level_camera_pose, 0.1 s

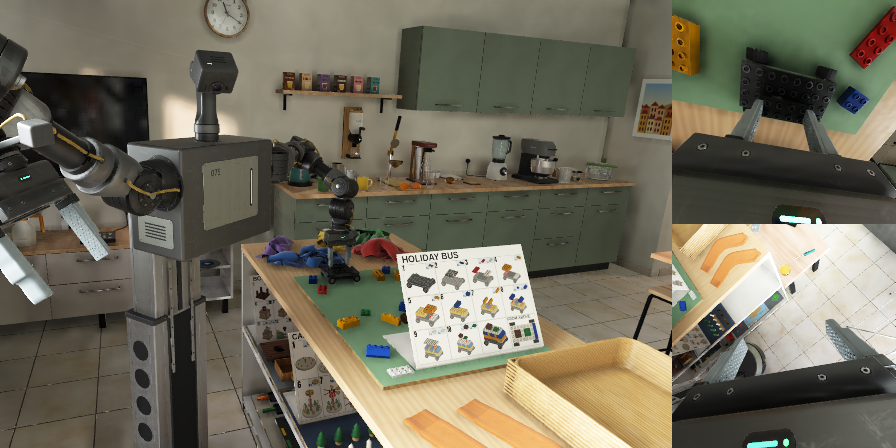R -293 211 548, 55 83 0, -8 6 -100, 110. L 41 630 1807, 0 100 0, -93 0 -36, 57. Base. Camera 702, 1 26 97, 100 -5 0
R427553387555583500492506400110 L510658702500600500407500464057 B500500500

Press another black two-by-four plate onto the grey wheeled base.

L511658702500600500407501464047
